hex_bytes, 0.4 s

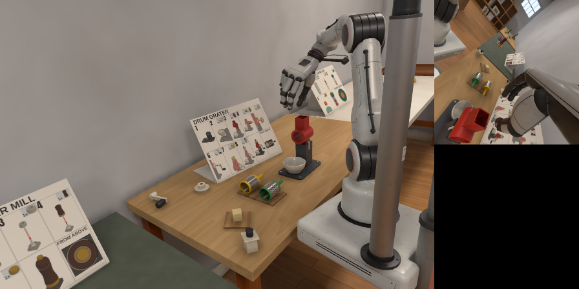R 280 360 1255, -29 95 9, -74 -16 -66, 58, tips 21 27 177, 34 106 178, 9 106 178, -14 57 94, -31 56 85. Base. Camera 1480, -4 37 93, 99 11 0

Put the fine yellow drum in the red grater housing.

6B89387306C9509957935800800800800800800800800800800800800800800800800800800
